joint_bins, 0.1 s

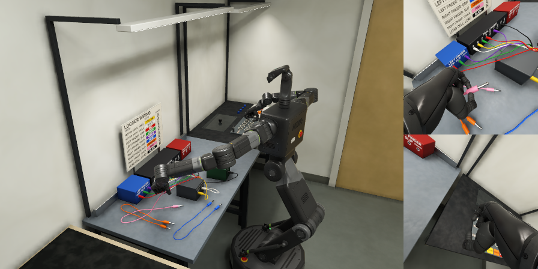R joints 73 90 -81 122 65 -51 36, 398 -386 1000, 0 0 -100, 100 8 0, 16, tips 17 25 106, 17 69 107, 6 44 74, -10 40 66, -22 39 60. L joints 61 91 -82 57 137 -66 -51, 316 645 953, -18 -28 -94, -97 18 13, 1, tips 17 -36 105, 19 -57 107, 7 -45 63, -10 -43 56, -22 -42 51. Torso joints 357. Base. Camera -677 1623 1947, 55 -71 -43, -79 -61 -1

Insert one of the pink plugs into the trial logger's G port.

128 128 128 128 128 128 128 44 128 128 128 128 128 128 128 128 128 128 128 128 128 128 128 134 130 138 127 117 122 157 0 128 128 128 128 128 128 128 128 128 128 128 128 128 128 128 128 128 128 128
